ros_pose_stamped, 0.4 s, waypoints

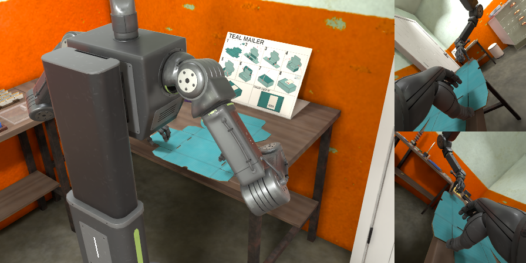R 308 -148 41, 8 45 -89, 15 88 46, 58, tips 13 5 105, 17 77 106, 4 73 105, -10 74 102, -23 72 92. L 307 161 41, 8 -45 -89, -15 87 -46, 56, tips 13 -6 104, 17 -75 105, 4 -74 105, -10 -73 102, -23 -72 92. Base. Camera -688 -763 879, 69 51 -51, 58 -81 -3
right_pose: {position: {x: 0.3077, y: -0.1484, z: 0.0408}, orientation: {x: 0.083, y: 0.968, z: 0.235, w: 0.020}}
right_gripper: {position: 0.0578}
right_thumb: {thumb_x: 0.0127, thumb_y: 0.0051, thumb_z: 0.1049}
right_index: {index_x: 0.0173, index_y: 0.0775, index_z: 0.1057}
right_middle: {middle_x: 0.0035, middle_y: 0.0734, middle_z: 0.1052}
right_ring: {ring_x: -0.0103, ring_y: 0.0736, ring_z: 0.1021}
right_little: {little_x: -0.0227, little_y: 0.0722, little_z: 0.0925}
left_pose: {position: {x: 0.3069, y: 0.1607, z: 0.0406}, orientation: {x: -0.084, y: 0.968, z: -0.235, w: 0.020}}
left_gripper: {position: 0.0564}
left_thumb: {thumb_x: 0.0129, thumb_y: -0.0057, thumb_z: 0.1043}
left_index: {index_x: 0.0173, index_y: -0.0754, index_z: 0.1052}
left_middle: {middle_x: 0.0035, middle_y: -0.0741, middle_z: 0.1052}
left_ring: {ring_x: -0.0103, ring_y: -0.0734, ring_z: 0.1021}
left_little: {little_x: -0.0225, little_y: -0.0724, little_z: 0.0924}
base: {forward: 0.0000, left: 0.0000, turn_left: 0.000}

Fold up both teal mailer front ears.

right_pose: {position: {x: 0.3067, y: -0.1385, z: 0.0241}, orientation: {x: 0.083, y: 0.968, z: 0.234, w: 0.020}}
right_gripper: {position: 0.0544}
right_thumb: {thumb_x: 0.0127, thumb_y: 0.0084, thumb_z: 0.1049}
right_index: {index_x: 0.0173, index_y: 0.0750, index_z: 0.1057}
right_middle: {middle_x: 0.0035, middle_y: 0.0716, middle_z: 0.1052}
right_ring: {ring_x: -0.0103, ring_y: 0.0732, ring_z: 0.1021}
right_little: {little_x: -0.0234, little_y: 0.0753, little_z: 0.0913}
left_pose: {position: {x: 0.3064, y: 0.1511, z: 0.0240}, orientation: {x: -0.084, y: 0.969, z: -0.233, w: 0.021}}
left_gripper: {position: 0.0539}
left_thumb: {thumb_x: 0.0128, thumb_y: -0.0057, thumb_z: 0.1041}
left_index: {index_x: 0.0173, index_y: -0.0730, index_z: 0.1052}
left_middle: {middle_x: 0.0035, middle_y: -0.0726, middle_z: 0.1052}
left_ring: {ring_x: -0.0103, ring_y: -0.0728, ring_z: 0.1021}
left_little: {little_x: -0.0233, little_y: -0.0754, little_z: 0.0913}
base: {forward: 0.0000, left: 0.0001, turn_left: 0.000}
